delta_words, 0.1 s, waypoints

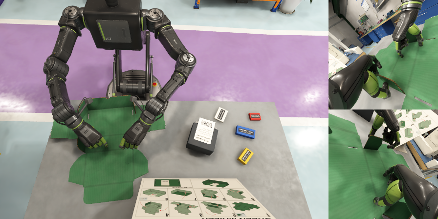R -297 841 272, 1 100 0, 78 -1 -62, 50, tips 16 2 124, 15 91 125, 6 44 74, -10 40 66, -22 39 59. L -146 810 251, -23 96 -18, 59 29 76, 29, tips 16 -16 107, 16 -77 108, 6 -43 74, -10 -40 66, -22 -39 60. Base. Camera 1657, 1 89 46, 100 -2 0

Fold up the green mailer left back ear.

R down 10 tipaway 0 close 15t499505501i500500500m500500500r500500500l500500500 L left 38 down 8 near 4 tipaway 0 close 1t500500500i500500500m499500500r500500501l500501500 B499500500
